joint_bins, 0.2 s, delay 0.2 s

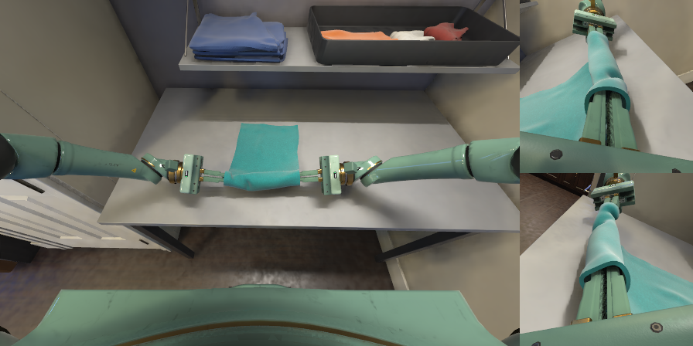R joints 85 42 -133 86 16 58 157, 443 -110 85, 3 98 -19, 80 9 59, 4. L joints 86 40 -134 84 13 61 159, 440 105 85, -2 -98 -19, -81 12 -57, 4. Torso joints 339. Base. Head 0 56. Camera 137 0 563, 56 0 -83, 0 -100 0

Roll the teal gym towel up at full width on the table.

132 128 121 135 135 115 141 0 132 127 121 135 134 115 142 0 128 128 128 128 128 128
